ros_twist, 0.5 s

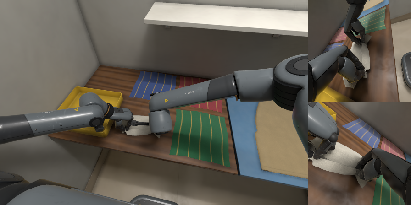R 447 82 34, -11 10 -99, 99 3 -10, 0, tips 18 43 121, 24 57 125, 6 54 122, -14 43 56. L 423 209 35, -9 -2 -100, -60 80 4, 0, tips 17 -30 122, 23 -44 123, 6 -45 123, -14 -42 56. Base. Head 11 50. Camera 125 15 627, 62 13 -77, 20 -98 0

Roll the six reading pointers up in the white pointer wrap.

right_twist: {linear: {x: 0.013, y: 0.001, z: 0.020}, angular: {x: 0.01, y: 0.15, z: 0.00}}
right_gripper: {position: 0.000}
right_thumb: {thumb_x: 0.000, thumb_y: 0.000, thumb_z: 0.000}
right_index: {index_x: 0.000, index_y: 0.000, index_z: 0.000}
right_middle: {middle_x: 0.000, middle_y: 0.000, middle_z: 0.000}
right_ring: {ring_x: 0.000, ring_y: 0.000, ring_z: 0.000}
left_twist: {linear: {x: 0.019, y: 0.002, z: 0.027}, angular: {x: 0.00, y: 0.15, z: 0.08}}
left_gripper: {position: 0.000}
left_thumb: {thumb_x: 0.000, thumb_y: 0.000, thumb_z: 0.000}
left_index: {index_x: 0.000, index_y: 0.000, index_z: 0.000}
left_middle: {middle_x: 0.000, middle_y: 0.000, middle_z: 0.000}
left_ring: {ring_x: 0.000, ring_y: 0.000, ring_z: 0.000}
cmd_vel: {linear: {x: 0.000, y: 0.000}, angular: {z: 0.000}}
head: {pan: 0.00, tilt: 0.00}
